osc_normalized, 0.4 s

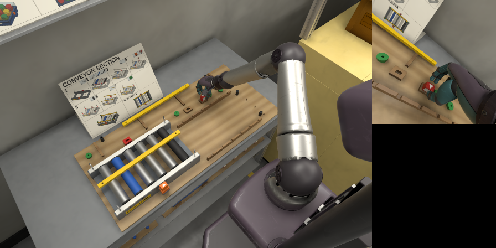R 664 -187 66, 6 0 -100, 100 1 6, 28, tips 15 25 124, 24 68 125, 7 68 126, -10 40 66, -21 39 60. Base. Camera 8 420 1130, 44 -33 -83, -61 -79 -1

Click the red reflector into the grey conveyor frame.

[-0.002, 0.004, -0.062, 0.000, 0.000, 0.000, 0.41, 0.000, 0.000, 0.000, 0.000, 0.000, 0.000, 0.000, 0.000, 0.000, 0.000, 0.000, 0.000, 0.000, 0.000, 0.000, 0.000, 0.000, 0.000]
